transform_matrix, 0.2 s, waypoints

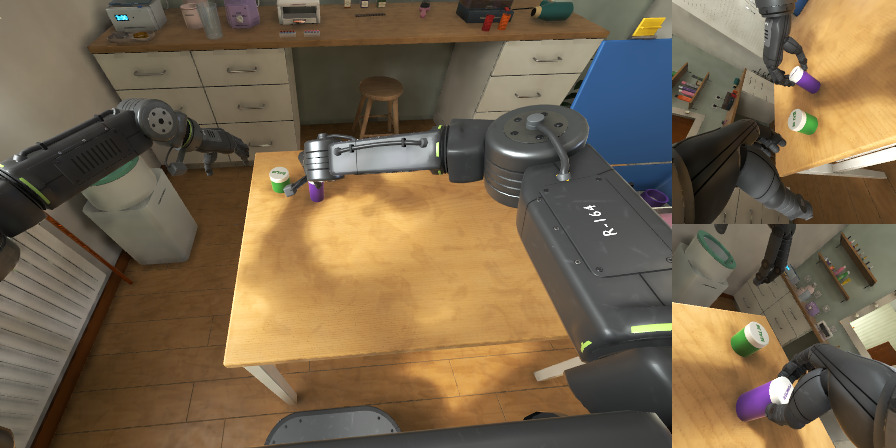R 642 9 72, 24 -13 -96, 91 37 18, 32, tips 13 18 104, 17 62 105, 3 64 105, -11 58 102, -23 59 91. L 664 209 107, 28 13 -95, -44 90 0, 72, tips 12 3 105, 18 -81 106, 3 -81 106, -11 -82 102, -24 -82 89. Base. Camera 130 -5 540, 62 -5 -79, -8 -100 0
right matrix: -0.329 0.914 0.237 0.642 0.922 0.365 -0.131 0.009 -0.206 0.176 -0.963 0.072; gripper: 0.032; thumb: 0.013 0.018 0.104; index: 0.017 0.062 0.105; middle: 0.003 0.064 0.105; ring: -0.011 0.058 0.102; little: -0.023 0.059 0.091
left matrix: -0.855 -0.440 0.276 0.664 -0.419 0.898 0.132 0.209 -0.306 -0.003 -0.952 0.107; gripper: 0.072; thumb: 0.012 0.003 0.105; index: 0.018 -0.081 0.106; middle: 0.003 -0.081 0.106; ring: -0.011 -0.082 0.102; little: -0.024 -0.082 0.089
base: 0.000 0.000 0.000

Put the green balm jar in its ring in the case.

right matrix: -0.329 0.914 0.237 0.642 0.922 0.365 -0.131 0.008 -0.206 0.176 -0.963 0.077; gripper: 0.017; thumb: 0.013 0.032 0.101; index: 0.017 0.053 0.103; middle: 0.004 0.057 0.104; ring: -0.011 0.057 0.102
left matrix: -0.855 -0.439 0.276 0.663 -0.419 0.898 0.132 0.209 -0.306 -0.003 -0.952 0.106; gripper: 0.071; thumb: 0.012 0.002 0.105
